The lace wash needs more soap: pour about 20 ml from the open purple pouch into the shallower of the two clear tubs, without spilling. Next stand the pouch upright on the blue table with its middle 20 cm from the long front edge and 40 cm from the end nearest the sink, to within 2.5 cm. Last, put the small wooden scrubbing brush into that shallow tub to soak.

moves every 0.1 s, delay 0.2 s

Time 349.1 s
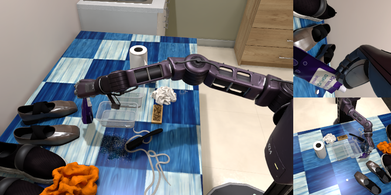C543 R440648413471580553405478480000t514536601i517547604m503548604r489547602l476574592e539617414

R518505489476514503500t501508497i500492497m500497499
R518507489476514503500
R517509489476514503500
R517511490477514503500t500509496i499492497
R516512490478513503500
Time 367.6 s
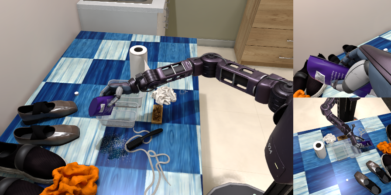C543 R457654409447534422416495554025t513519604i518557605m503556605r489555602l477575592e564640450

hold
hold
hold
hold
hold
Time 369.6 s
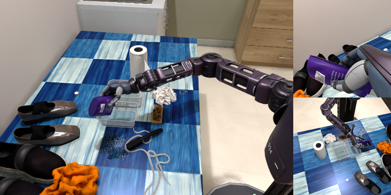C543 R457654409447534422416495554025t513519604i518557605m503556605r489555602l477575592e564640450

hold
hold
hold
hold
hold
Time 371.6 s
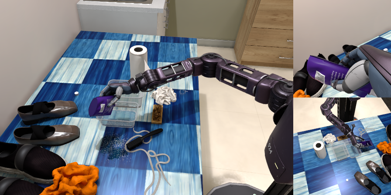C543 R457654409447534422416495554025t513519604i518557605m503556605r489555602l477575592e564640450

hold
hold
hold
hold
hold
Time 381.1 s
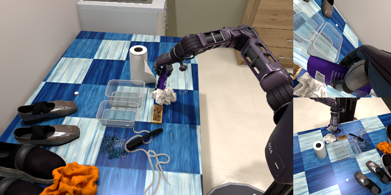C543 R517652456505597525404498529025t513519604i518557605m503556605r489554602l477575592e599619465

R519511560514500495500
R516512560515499495500
R509514560517499495500
R501516559519499494500
R492517558521498493500
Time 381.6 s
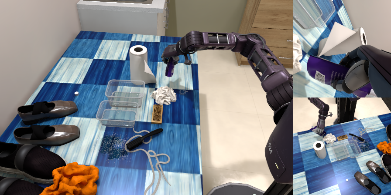C543 R526658486513588546404499528025t513519604i518557605m503556605r489554602l477575592e609628467

R486518554521498493500
R484520547520497494500
R485522536518496495500
R489526523516496496500
R493528511513495498500
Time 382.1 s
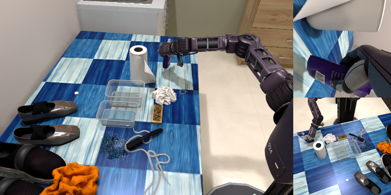C543 R521667512519567572403502524025t513519604i518557605m503556605r489554602l477575592e601627466

R496525502508496499500
R499519499
R499511498501499500500
R500506498
R500502499
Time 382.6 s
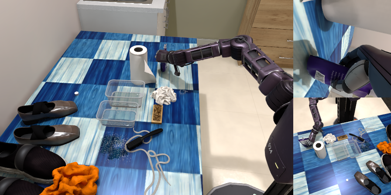C543 R519677516517557581402502520025t513519604i518557605m503556605r489554602l477575592e597628466

hold
R500499499
hold
hold
hold
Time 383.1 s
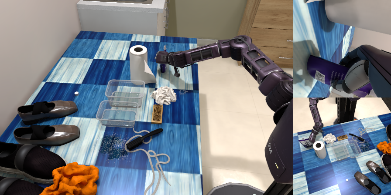C543 R519678516517557581402502520025t513519604i518557605m503556605r489554602l477575592e597629466

hold
hold
hold
hold
hold
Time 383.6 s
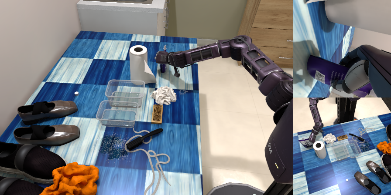C543 R519678516517557581402502520025t513519604i518557605m503556605r489554602l477575592e597629466

Rt500516496i499491498m500495499r500498500
Rt500507499i500496500m500498500r500499500
Rt500499500i500501500m500501500r500501500
Rt500497500i500502500m500503500r500503500l500503499
Rt500496499i500504499m500505499r500505500l500505498
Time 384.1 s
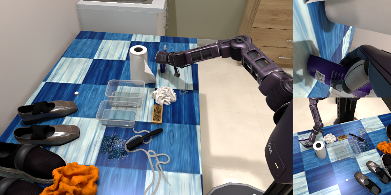C543 R519678516517557581402502520027t514517605i518558606m503557606r489555602l477575592e597629466

Rt499487499i500515499m500515499r500515500l500510496
Rt499485500i500517500m500517500r500514500
Rt499490500i500512500r500514500
Rt500497500r500509500l500501500
Rl500498501
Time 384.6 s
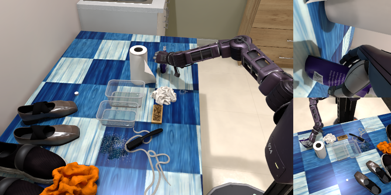C543 R519678516517557581402502520060t513502604i518575606m503575605r489572603l477584588e597629466

Rl500495502
Rl500495502
hold
R500498498l500498501
R500496497
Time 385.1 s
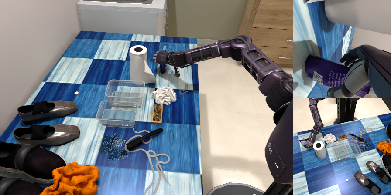C543 R519678516517557581402502520061t513503604i518576605m503576605r489577603l477579590e597629466

R499489492
R499481486
R498470474498500500500
R499461464496500501500
R504460453488499502500
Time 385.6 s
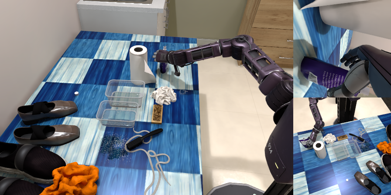C543 R519672511517557580402502519061t513503604i518576605m503576605r489577603l477577591e599628466

R509465445480499503500
R512471439474499504500
R511476438472499505500
R507483436470498505500
R501491435470498504500
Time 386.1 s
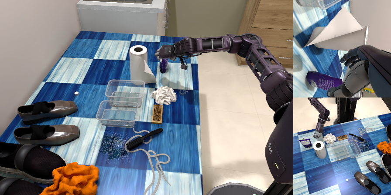C543 R522657484511580559401502517061t513503604i518576605m503576605r489577603l477577591e606626467

R493501435471499504500
R486509435472499504500e489491498
R481515435473499504500e484489497
R479517436473499504500
R481522442475499504500
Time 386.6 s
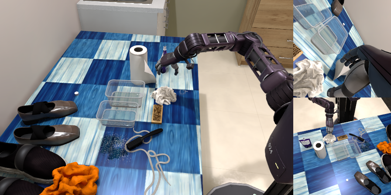C543 R518658452504598517401501513061t513503604i518576605m503576605r489577603l477577591e602623466

R483526450478499504500
R486532463484499503500
R490536478490500502500
R493535488494500501500
R496529493496500501500
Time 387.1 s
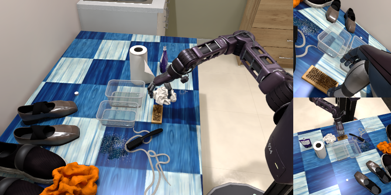C543 R510671431499599487401500511061t513503604i518576605m503576605r489577603l477577591e594623465

R498517496
hold
hold
hold
R500511499
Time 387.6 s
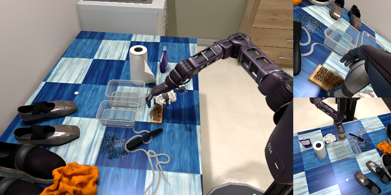C543 R509679429498599483401500511061t513503604i518576605m503576605r489577603l477577591e593625464

R500523499
R500529499500499500500e495505499
R500525499e495504499
R501519499e496503499
R501513499e497502499
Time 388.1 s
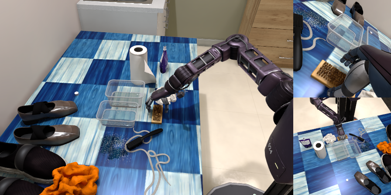C543 R509688429498599483401500510061t513503604i518576605m503576605r489577603l477577591e591627464

R500507499
hold
hold
hold
R501500499t500506500i500495500m500495500r500496500l500493501
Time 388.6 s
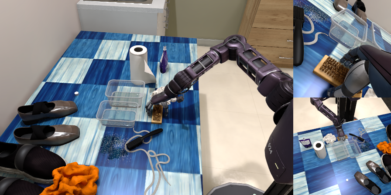C543 R509692429498599483401500510061t513503604i518576605m503576605r489577603l477577591e590627464

R501501499
Rt500506500i500495500m500495500r500496500l500494500
Rt500505500i500495500m500495500r500496500l500496500
Rt500505500i500495500m500495500r500496500l500496500
Rt500505500i500495500m500495500r500496500l500495500
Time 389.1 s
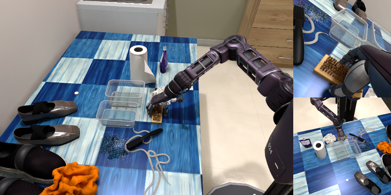C543 R509692429498599483401500510048t513509604i518570605m503570605r489572603l477569592e590627464

Rt500499500i500495500m500495500r500495500l500496500
Rt500502500i500499500m500499500r500493500
Rt500509499i500498499
R500498499t500515498i500496499m500499499
R500489498500502500500t500516498i500495499m500498499
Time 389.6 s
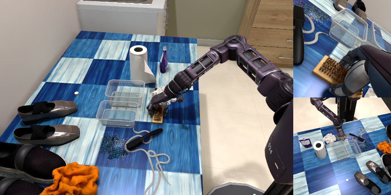C543 R509692429498599483401500510043t513510604i518566605m503566606r489565603l477564592e590627464

R501477496500503500500i500493499m500496499r501497499l500499500
R501462494500506500500
R500452492500509500500
R495454492500513500500r500497499
R490464493500517500500
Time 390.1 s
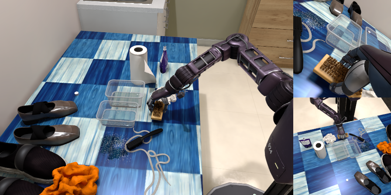C543 R509680427497598483402500518041t514512604i518566605m503566605r490565602l477563592e591624464

R485479494500520500500
R482489496500521500500
R481496497500521500500e474488488
R481498497500521500500
R482499497501521500500
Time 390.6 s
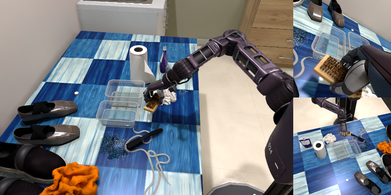C543 R502670425492598484412500548041t514512604i518566605m503566605r489565602l477563592e582619460

R482500496501521500500
R482500497500521500500e472490481
R482499496500520500500e474484479
R482499497500520500500t498514498i500493500r500498500e473484476
R482499497501520500500e473486474
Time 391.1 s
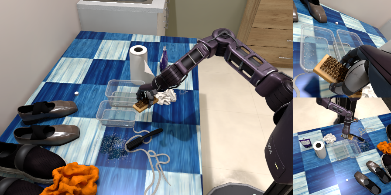C543 R493670424487598488434501575041t514512604i518566605m503566605r489565602l477563592e568613451

R481500497501521500500e473487471
R479500497501521501500e473487468
R476501496500521501500e472491465
R474502496500520500500e471496462
R473503496500520500500e471501459
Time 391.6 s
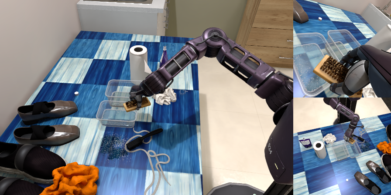C543 R482670423484598494464500593041t512512604i518566605m503566605r489566602l477563592e555607437

R473503496501519500500e472505457
R475503496501517501500
R478502497501515501500
R482502498500512500500
R487501498500509500500
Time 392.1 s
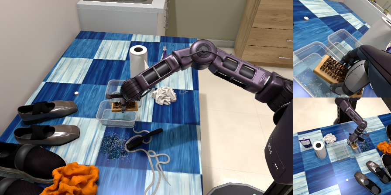C543 R470672422483599499493500600041t512512604i518566605m503566605r489566602l477563592e542611418

R493500498
hold
Rt501514498m501496500
hold
hold
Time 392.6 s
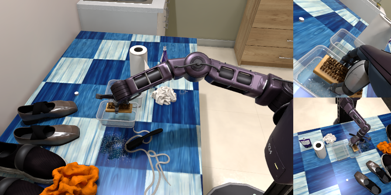C543 R466672422483599500501500600041t512512604i518566605m503566605r489566602l477563592e539615412

R500509499
R500519499
R501528499
R501528500
R501526500
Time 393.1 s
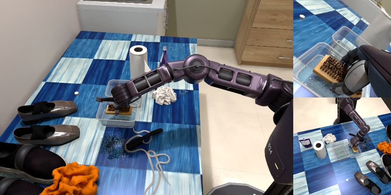C543 R466679422483599500501500600041t513512604i518566605m504566606r489566602l477563592e538619411

R500521500
R500516499
R501511499
hold
R501501499
